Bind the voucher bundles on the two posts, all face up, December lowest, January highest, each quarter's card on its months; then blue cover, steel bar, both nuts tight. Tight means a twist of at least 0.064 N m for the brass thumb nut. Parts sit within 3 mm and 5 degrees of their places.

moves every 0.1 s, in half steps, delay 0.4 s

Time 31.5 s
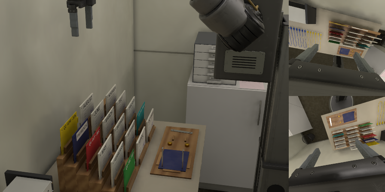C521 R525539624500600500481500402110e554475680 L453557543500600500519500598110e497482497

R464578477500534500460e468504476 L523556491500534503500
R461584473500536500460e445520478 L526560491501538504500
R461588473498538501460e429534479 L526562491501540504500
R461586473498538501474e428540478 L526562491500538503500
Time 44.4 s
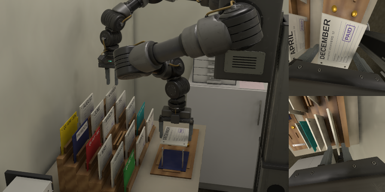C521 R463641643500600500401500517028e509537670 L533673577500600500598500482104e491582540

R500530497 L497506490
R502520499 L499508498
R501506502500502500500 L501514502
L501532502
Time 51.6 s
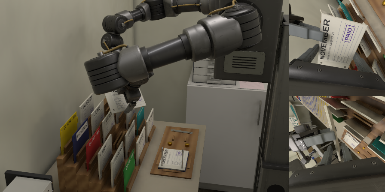C521 R485626594535568435469573560029e512558674 L479633584468573561537568437104e480571482

R487470544503496505500 L529522496492486489500
R498484556508486511500 L539530497490482485500
R513506557512478516500 L545536495487480485500
R524526547514474520500 L549538492487478485500
R529540538515474521500 L549538492487476485500
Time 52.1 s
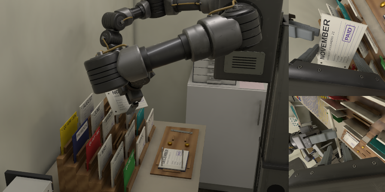C521 R484622598535568436468573560029e512556675 L482635583468575558542566437104e479571483

R532544534516474523500 L550538491486476483500
R533544536518474522500 L550538491486478483500
R531542537517474520500 L551536493486478483500e507496579
R528542536517474520500 L551538493486478483500e509482585
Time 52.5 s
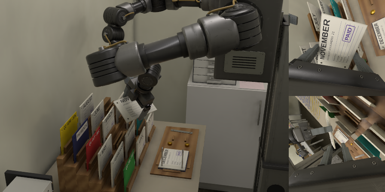C521 R487625609535578447450563560029e513549678 L491643583469583547558555440104e478571496

R528542536517474520500 L549536492486478483500e509470585
R528540536515474521500 L550536491487478482500e516482574
R528540536515472521500 L553536492487476482500e517498562
R528540536517474520500 L551536493486476483500e516500557
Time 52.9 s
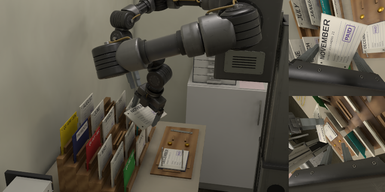C521 R493634616530588464430546554029e515548681 L502651581473590533574541446104e479572513

R529540534517474520500 L550536491486478483500e521508551
R529540534515474521500 L550534491488478484500e521520537
R527540535515474521500 L551534493488478484500
R526550533517476520500 L551536493487478482500
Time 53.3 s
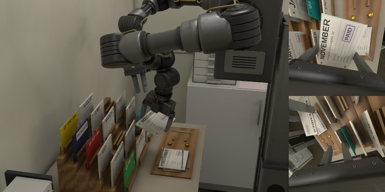C521 R499643624521595479414528543029e516548683 L513659579481596520586526457104e481569528

R524566530516478518500 L550534494487480485500
R518572522510482515500 L544528493490482485500
R508564511 L534522496492486489500
R502546506 L520514498495492493500
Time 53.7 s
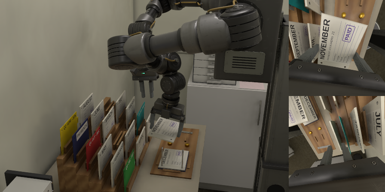C521 R505652632508599493404510527029e518551685 L524667578490599508595512470104e486573537

R500520500 L509506499498496497500
hold
hold
R500500500
